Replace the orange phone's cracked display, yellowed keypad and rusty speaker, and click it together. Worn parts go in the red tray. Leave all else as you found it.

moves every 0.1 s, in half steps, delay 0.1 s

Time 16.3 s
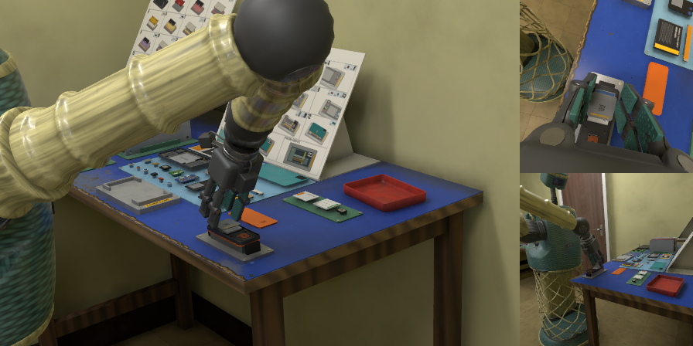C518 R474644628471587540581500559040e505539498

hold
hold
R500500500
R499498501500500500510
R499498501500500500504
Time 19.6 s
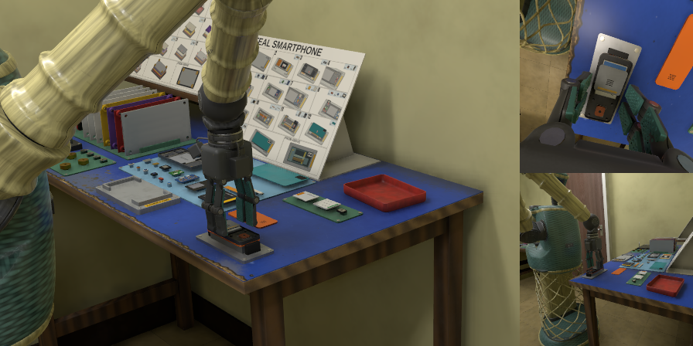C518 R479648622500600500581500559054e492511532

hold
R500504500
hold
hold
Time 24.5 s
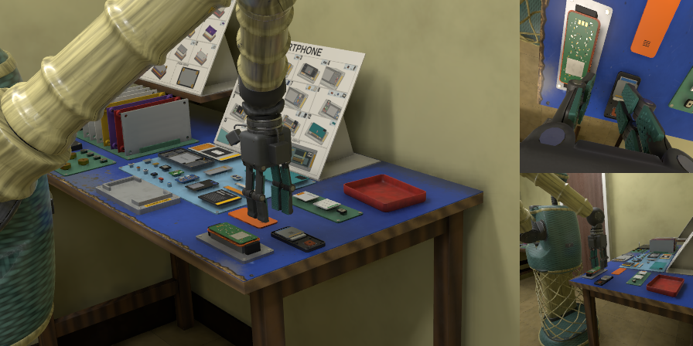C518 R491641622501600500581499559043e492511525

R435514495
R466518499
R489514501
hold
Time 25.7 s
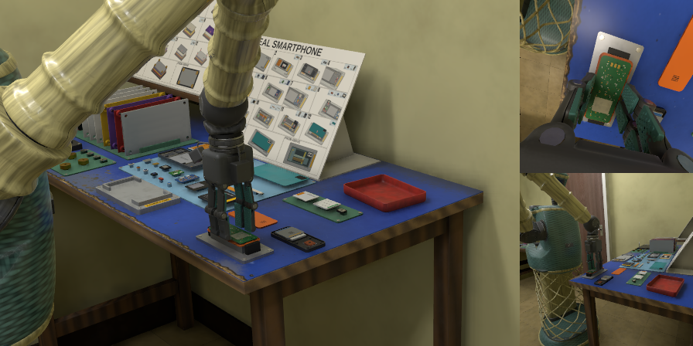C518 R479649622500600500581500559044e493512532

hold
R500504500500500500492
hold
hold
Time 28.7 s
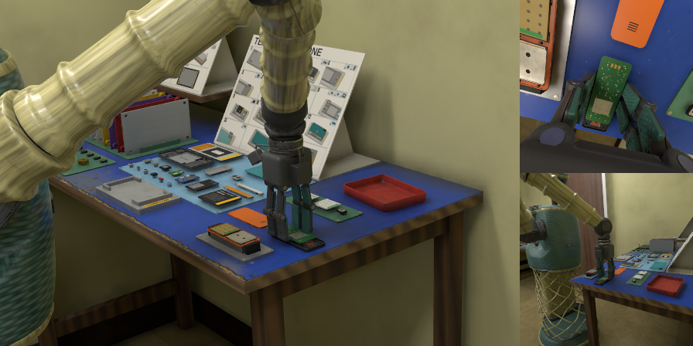C518 R506653628500600501581500559046e501523531

R485446492518500513500
R468442488522500517496
R451454483524500519500
R438472479524500519500
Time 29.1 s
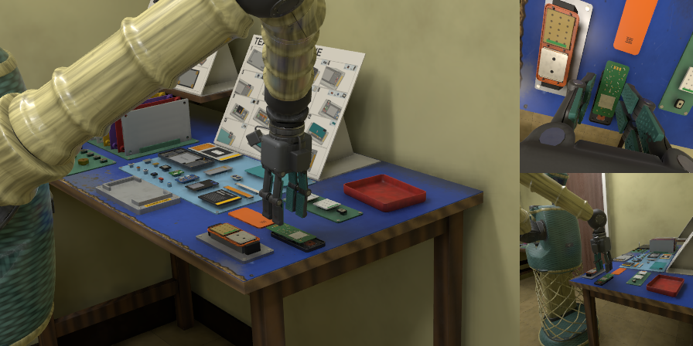C518 R501642626490598515581499559042e500526510

R432486477524500519500
R428496476525500520500e498544415
R426502474525500520500
R442508481519500517500
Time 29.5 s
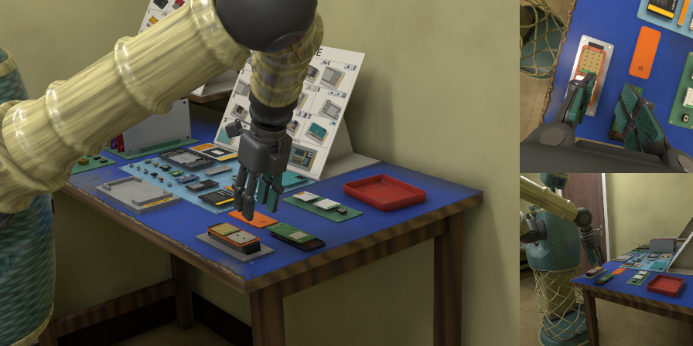C518 R486639621477592532581499559042e499534492

R472514489513500512500
R491516498509498508500
R500508500
hold
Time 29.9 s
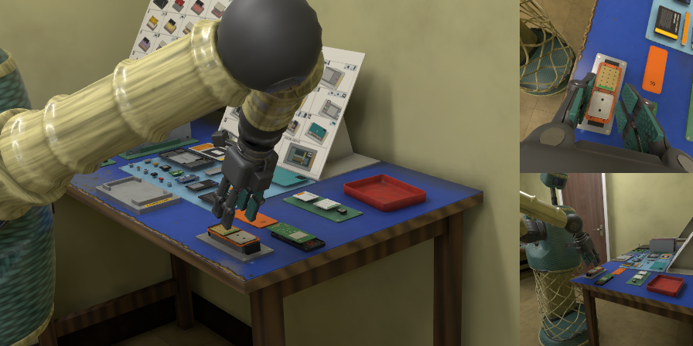C518 R481641619471587540581500559042e500541486

hold
hold
R499514501
R499528501
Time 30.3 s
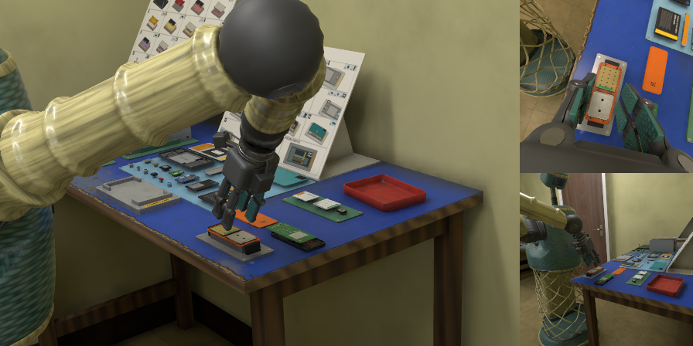C518 R481641619471587540581500559042e501542486

R499530501
R500524500
R499514499
hold
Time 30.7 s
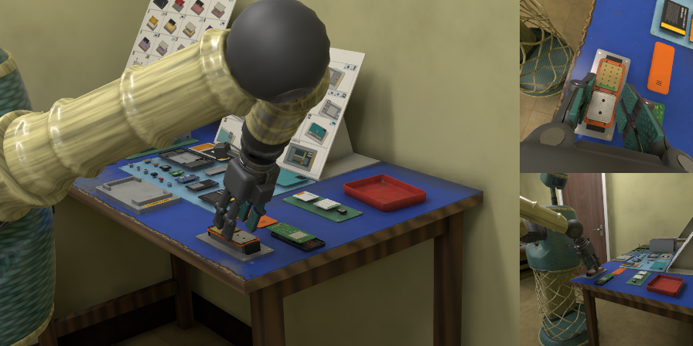C518 R481647619470587540581500559042e502543488

hold
R500504500500500500497
hold
hold
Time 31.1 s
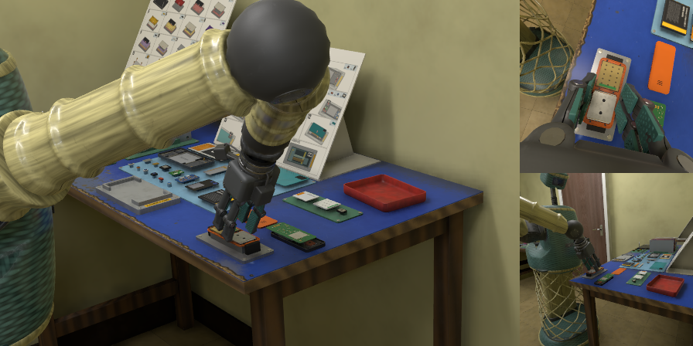C518 R481647619471587540581500559041e502543488

hold
R500504500500500500495
hold
hold
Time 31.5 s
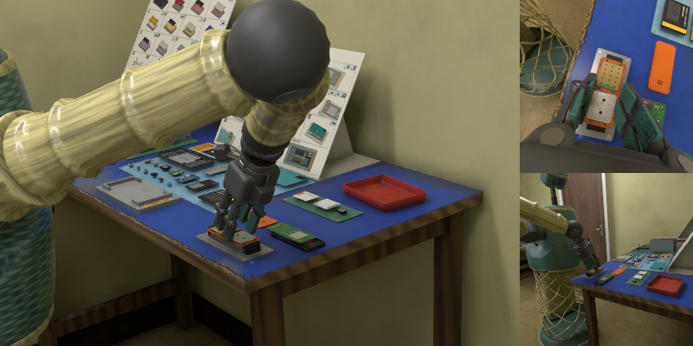C518 R481647619471587540581500559038e502543488

hold
R499502501
R499498501
R499494501
R500492500
R500492500
R500494500
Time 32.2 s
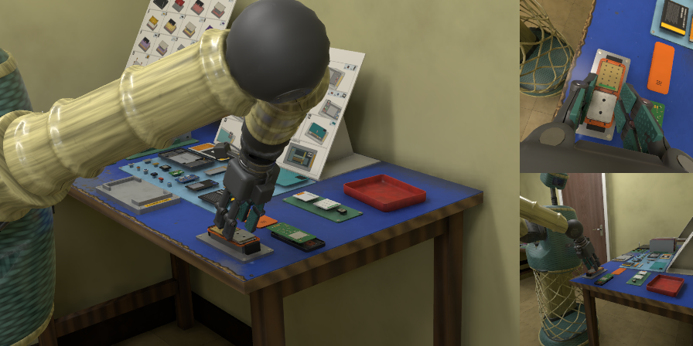C518 R481646619471587540581500559038e502543487

R495492506
R487490518
R474492535
R459500555e511468574
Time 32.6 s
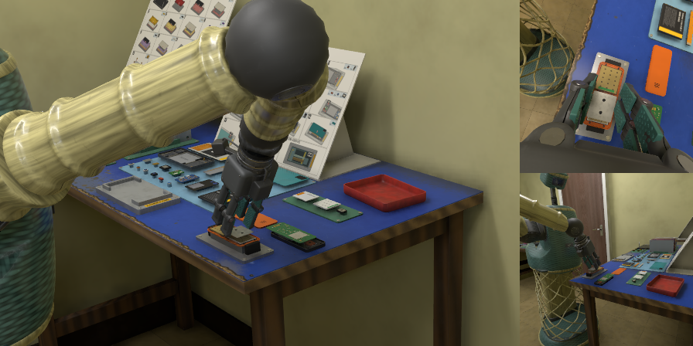C518 R480644620471587540580500559038e502542489

R460508553
R480514528
R496512504
hold
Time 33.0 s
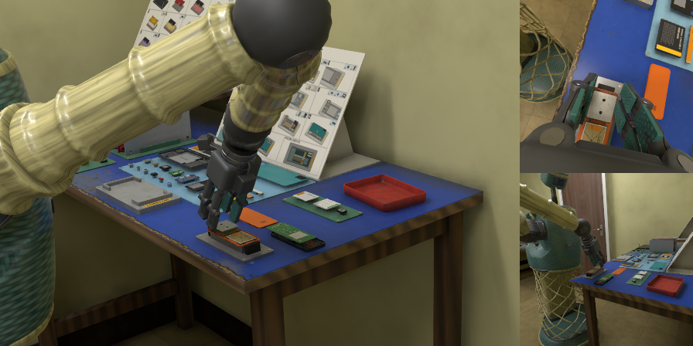C518 R473646630471587540580500559038e505537502

R500502500
hold
hold
R500500500500500500510
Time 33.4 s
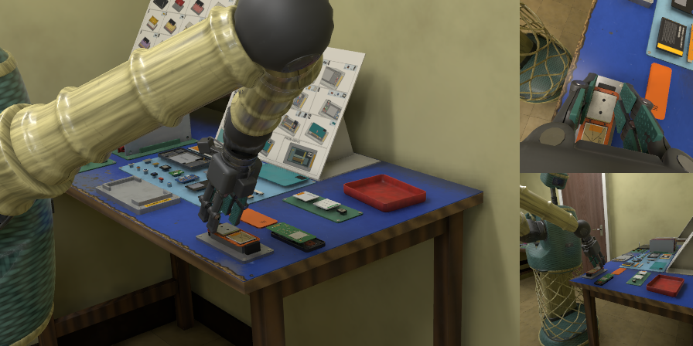C518 R473646629470587540581500559038e505538502

R499500501500500500504
R499492501
R500480500
R512474484
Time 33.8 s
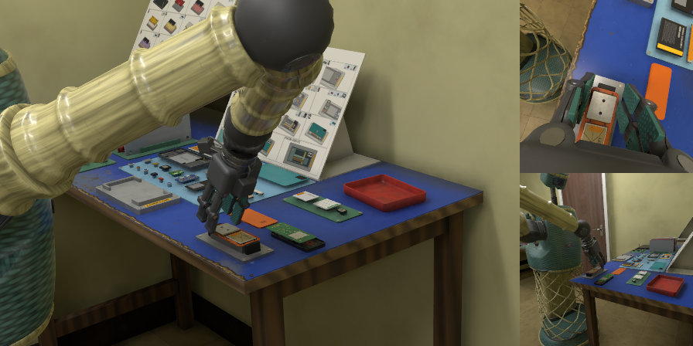C518 R473645629470587540581500559042e504537501

R533476457
R541486445500500500496
R533494454
R519500476
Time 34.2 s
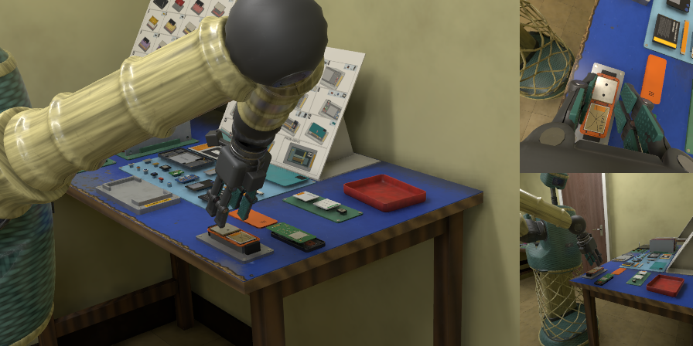C518 R480641621471586541581499559038e501542487

hold
R500500500
hold
hold
R499514501
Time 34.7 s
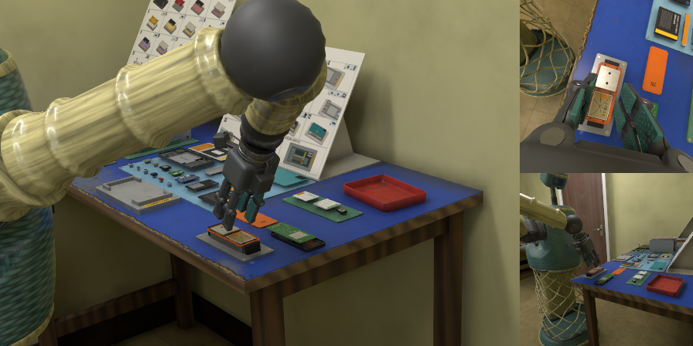C518 R481641619471587540581500559038e501542486

R500528500
R500530500e506504514
R500524500
R497514500
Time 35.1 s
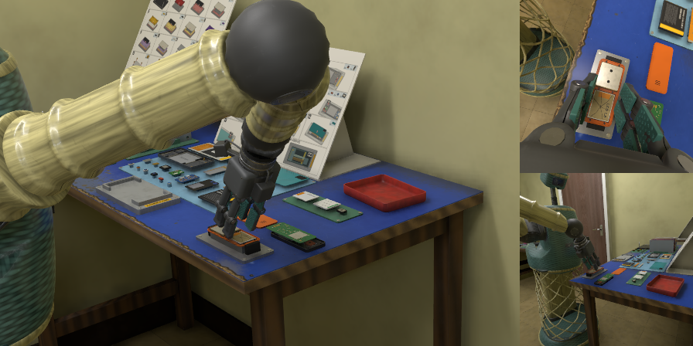C518 R481646619470587540581500559038e502543488

hold
hold
R499506501499500501496
hold
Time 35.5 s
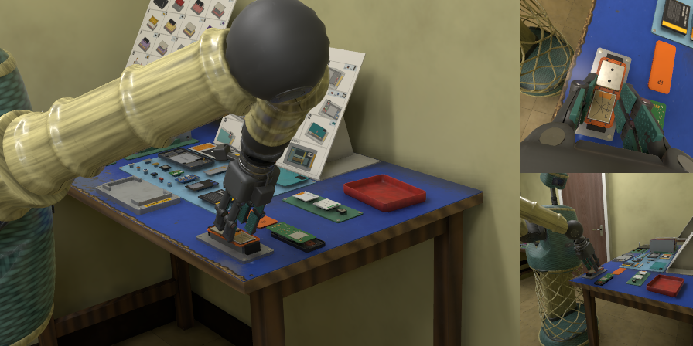C518 R481647619471587540581500559038e502543488

hold
hold
R499504501500500500492
hold
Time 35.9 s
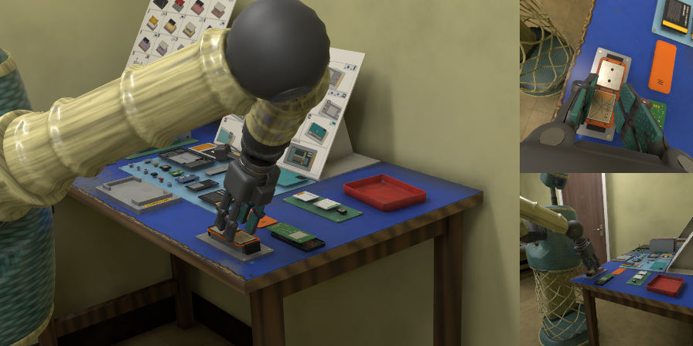C518 R481647619470587540581500559035e502543488

hold
hold
R497498500
R497484500
R512474508
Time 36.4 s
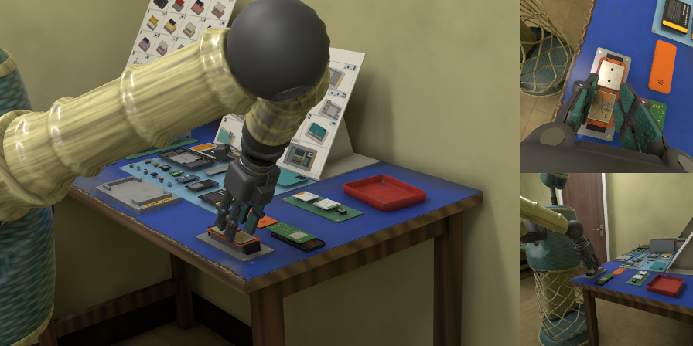C518 R481647619471587540581500559034e502543488

R537476522500502500500
R563486540
R584494553
R592498559
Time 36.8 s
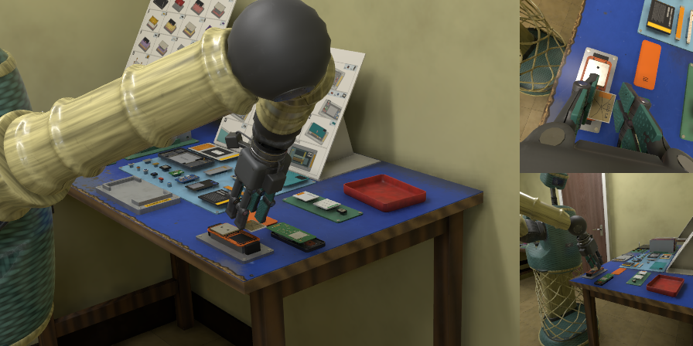C518 R491642625470587540581501559034e505545493

R594500560e526518552
R595500561e524518557
R594500560501502499500e523520558
R595500561
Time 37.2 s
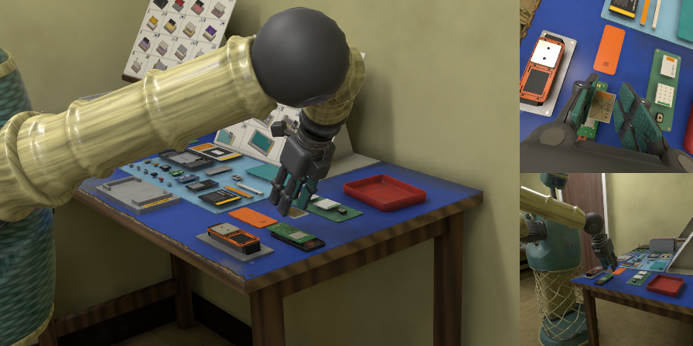C518 R512642637470587540581501559034e511550505

R595500561
R595500561
R594500560501502499500
R597498560e517528571
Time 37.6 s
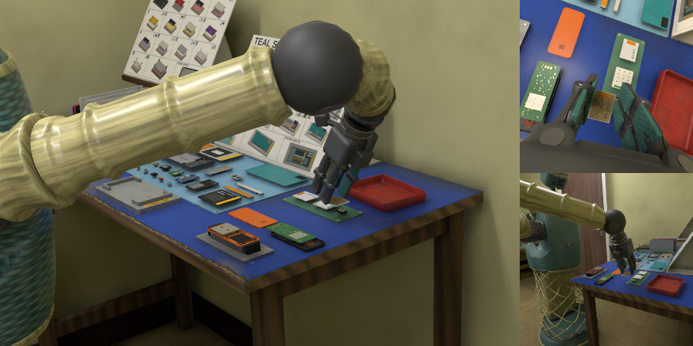C518 R532642650470587540581501559034e516557519

R597500560e514526580
R592500559e511528580
R585502555
R570506544
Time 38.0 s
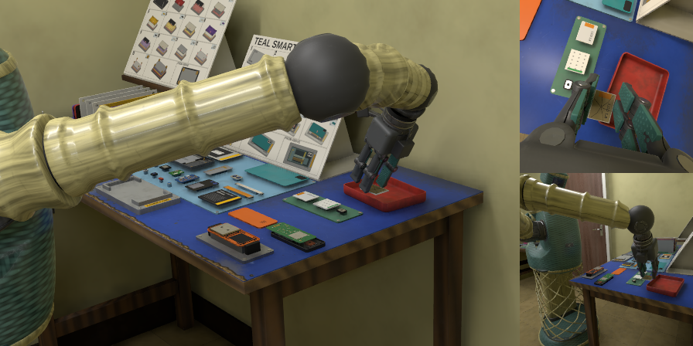C518 R553642662470586540581501558034e519564536

R546508530500504497500
R524506516
hold
R501502501
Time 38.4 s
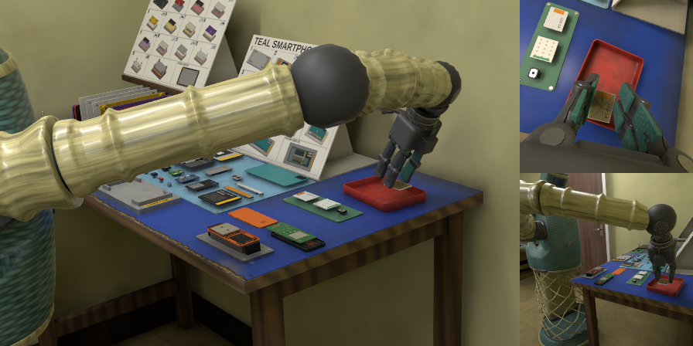C518 R561644667471587541582501557034e519567542

hold
hold
R494506495
R492516491
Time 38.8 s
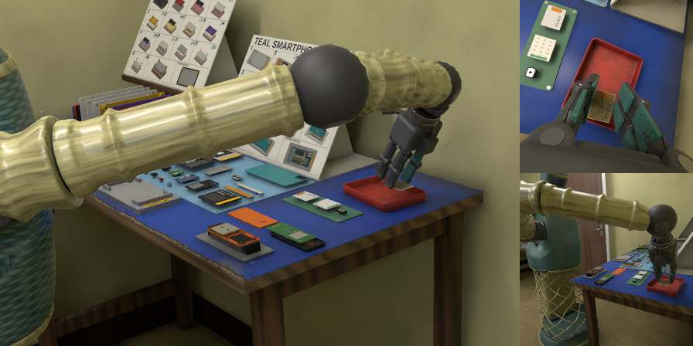C518 R562644668472587541582500557034e519567542

R494530492
R497538497501498501500
R499532501
R500518503500500500500
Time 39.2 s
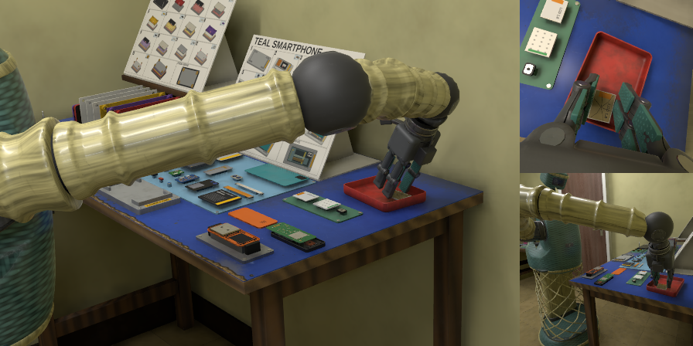C518 R560651666471586541582500558034e520571541

R499506501
hold
hold
R500502500500500500510
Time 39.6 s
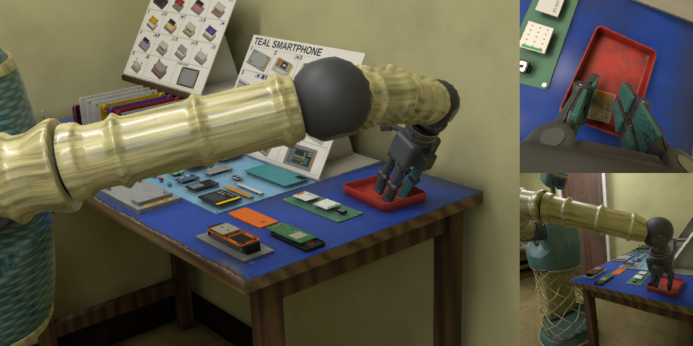C518 R561652666471587541582500557034e520571541

R500502500500500500504
hold
hold
R499500501
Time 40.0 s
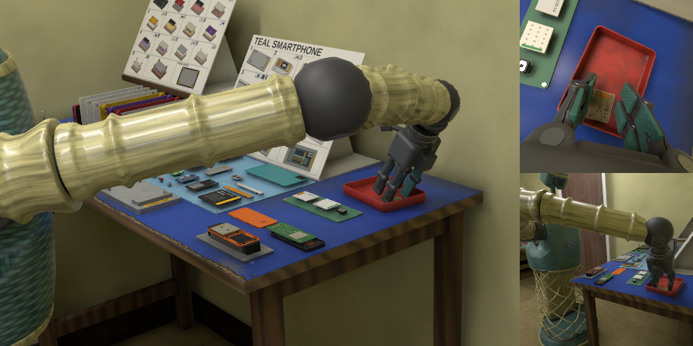C518 R561652666471587541582500557038e520571541

R499488501
R496474502
R486458504499500499500e493466499
R471452509497498497500e490456499
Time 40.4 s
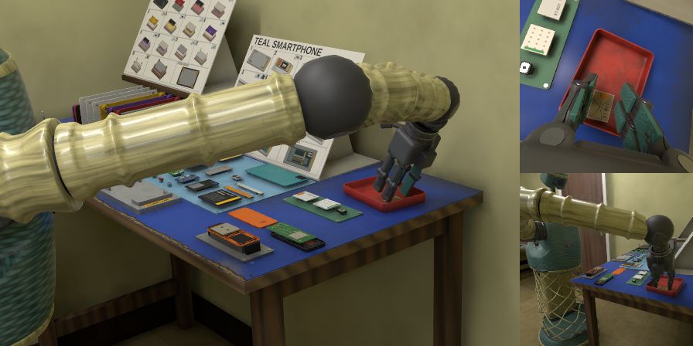C518 R560649666471587541582500557038e520568541

R439462518e490456496
R411482525
R398494527497500500500
R394498529496498499500
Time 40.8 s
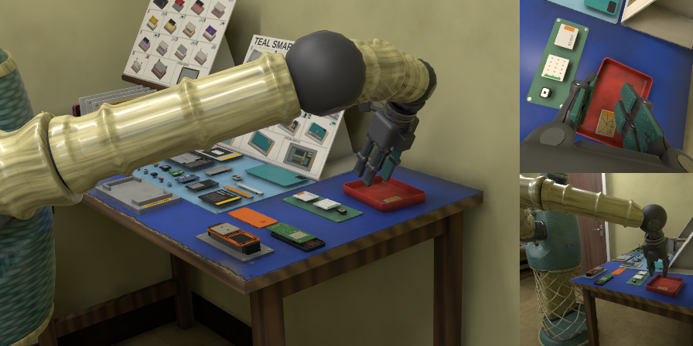C518 R545642671472588540582500558038e517559540

R391500529e487460515
R391500529499498499500
R401502527
R412506523499500499500
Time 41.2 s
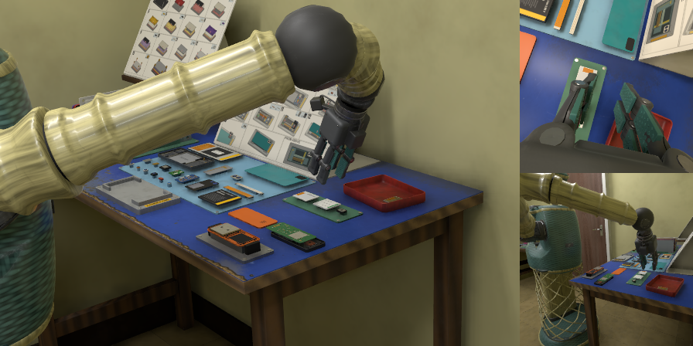C518 R522642677473589538581500559038e515551545

R443512516
R471514509
R490512502499498501500
hold
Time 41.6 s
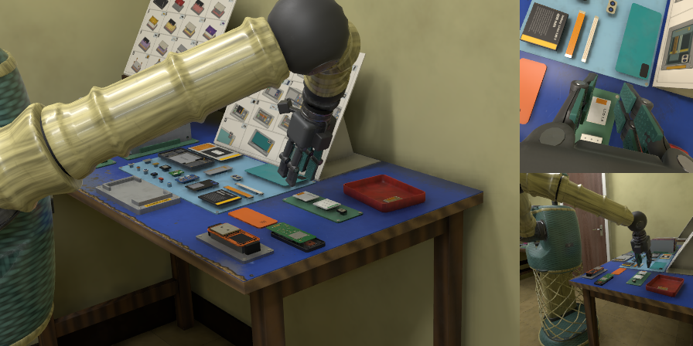C518 R512645680474589537581500559038e514550548

hold
hold
R500514500
R501528501e502510507
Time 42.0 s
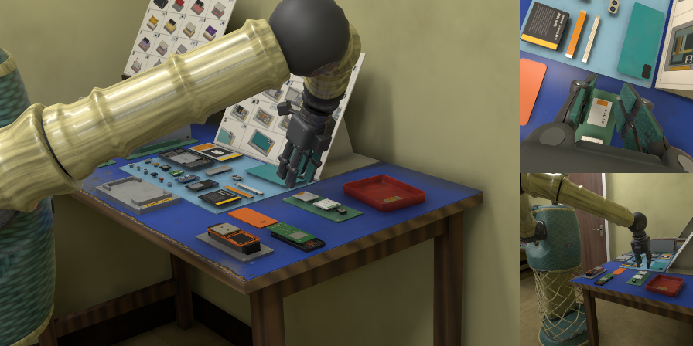C518 R512645680473589536581500559038e514550548

R500528503e502508507
R499518501
R499510499
hold
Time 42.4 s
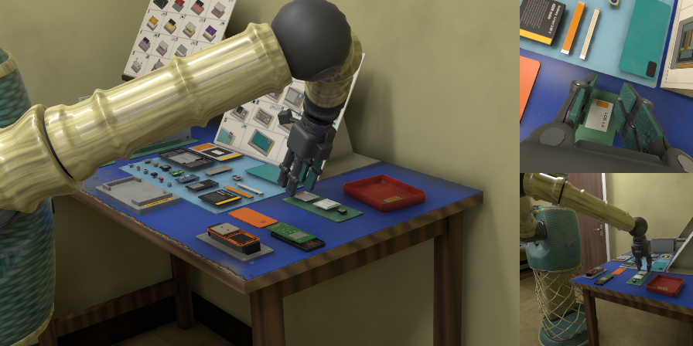C518 R512650680473589536581500559038e514552549

hold
hold
R500498500500500500497
hold
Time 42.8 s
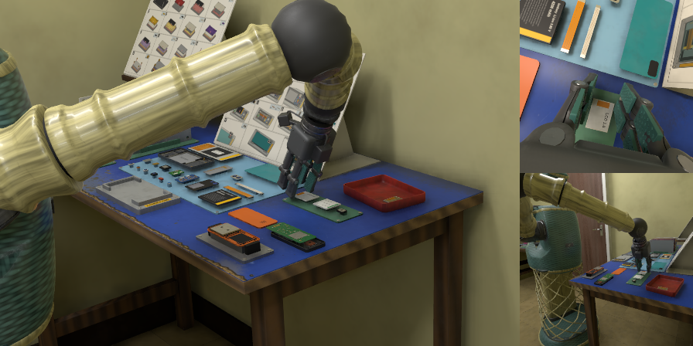C518 R512651680473589536581500559038e515552549

R500500500500500500495
hold
R500500500500500500495
hold
R500494500
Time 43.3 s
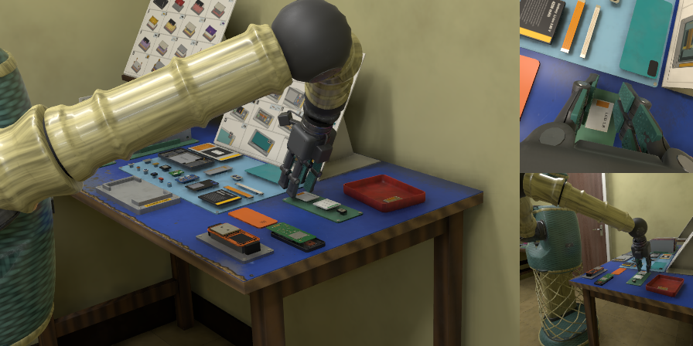C518 R512651680473589536581500559034e515552549

R500480500501500501500
R494462489
R483448468502500504500
R467452444503500505500
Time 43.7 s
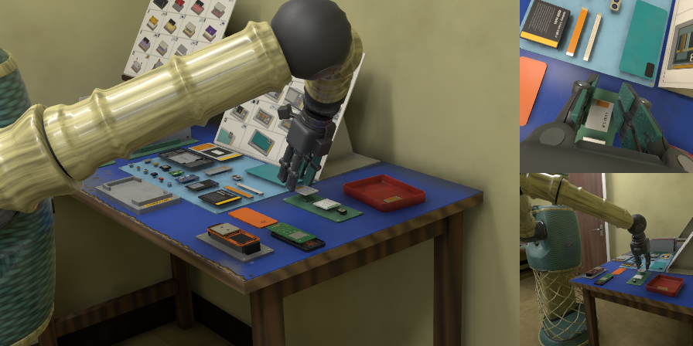C518 R510644677472588537581501559034e514549544

R454474419502498507500e494476414
R447492404502498507500e492482407
R444496401502498507500e492490401
R445498402502500507500e489494401
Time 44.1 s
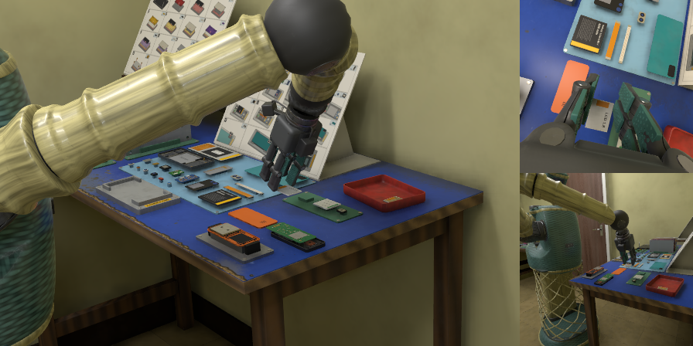C518 R499640658468586540580502559034e512545524

R446500401500500508500e488498403
R445500402502498507500e483502402
R444500401502498507500e479504403
R447504404500498506500
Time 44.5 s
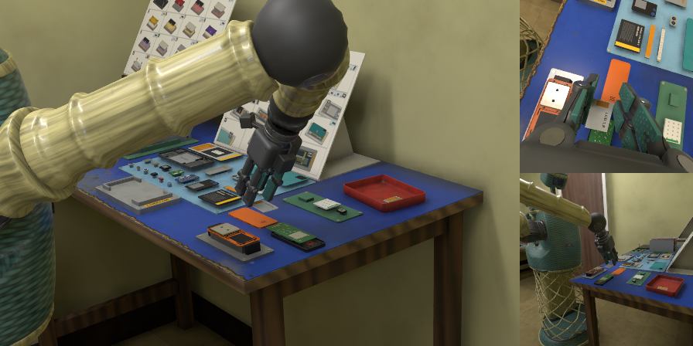C518 R487640637464584541580505559034e508544503

R451504411500498506500
R461508430500498508500
R478512459
R490514481
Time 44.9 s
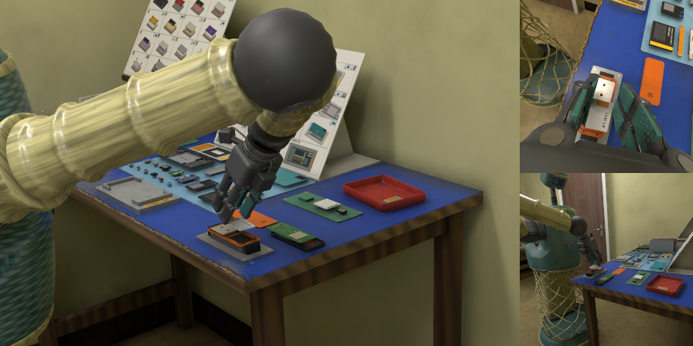C518 R479641622461582542580507560034e504548487

hold
hold
hold
hold
hold
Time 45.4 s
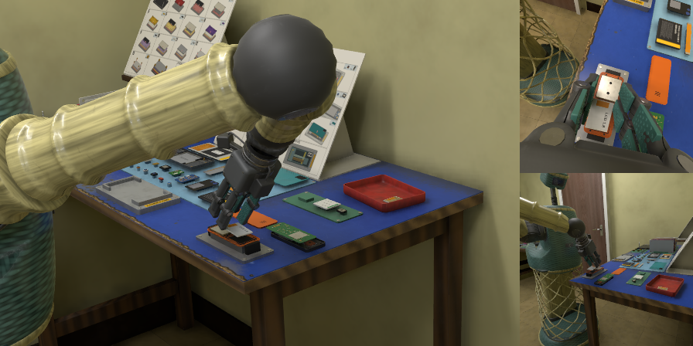C518 R479642621460582542579508560034e504548487

R499510501
R499518501
R500518500501502501500
R503512500
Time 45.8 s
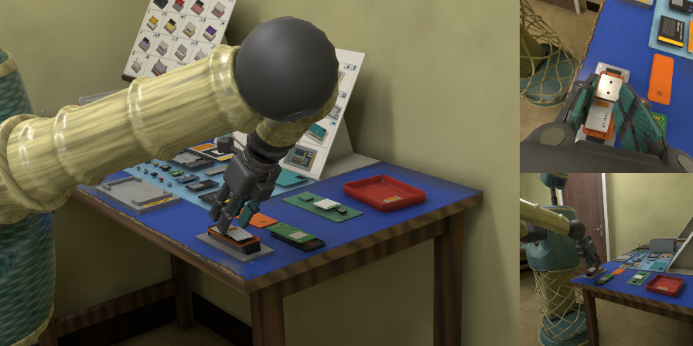C518 R479645621460582542580508560034e505549487

R504506501500500500500
R506502505
R503500503505500494500
R499500499514500491500
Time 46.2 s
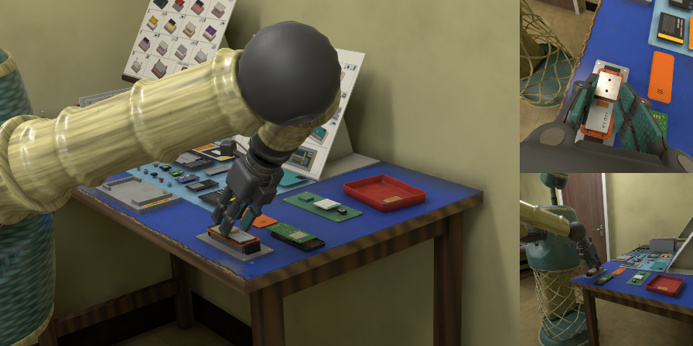C518 R479646622461582542580508560034e505550487

R501500493515500495500
R504502490511500502500
R503502494507500504500
R501500496
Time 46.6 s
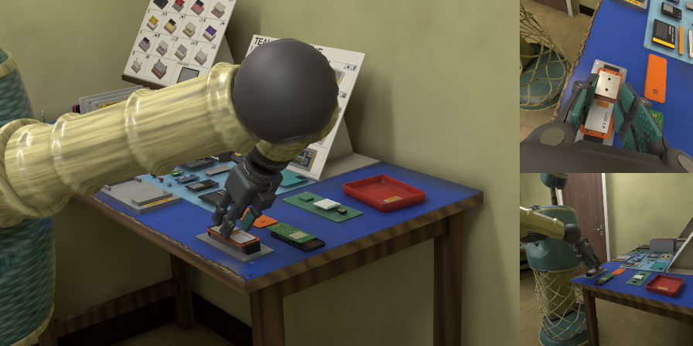C518 R480646621462577551580500560034e504555480

hold
hold
R501500499
R500500500499500499510
R500500500499500499505
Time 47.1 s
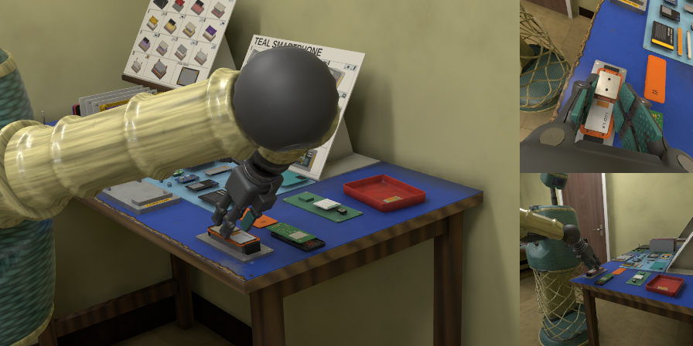C518 R480646621462577551580499560034e504555480

hold
hold
hold
hold
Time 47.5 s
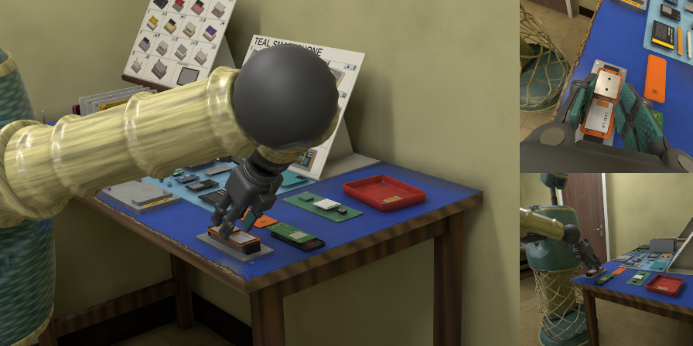C518 R480646620463578551580499560039e503555480

R499498501
R499488501497500500500
R496478504494500497500
R481476524491500492500e497440548
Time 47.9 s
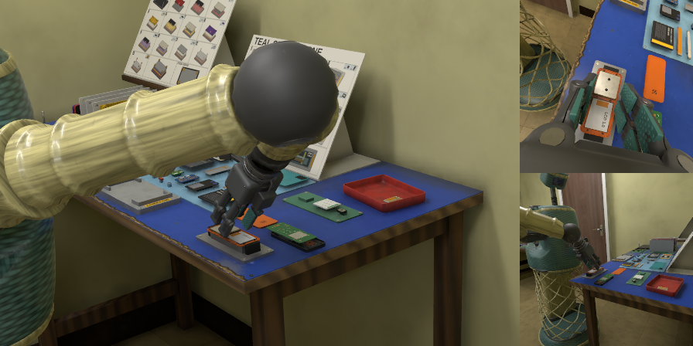C518 R480644621463579549580500560039e503552481

R468480541488500489503e499418585
R468488544485502489500e498418592
R478496531487502491500
R488500513491500495500
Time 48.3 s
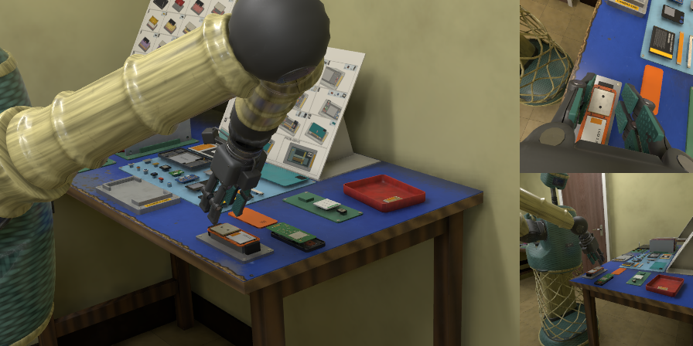C518 R474641629469586542580500559042e503536498

R496500504497500497500
hold
R500500500
R500502500
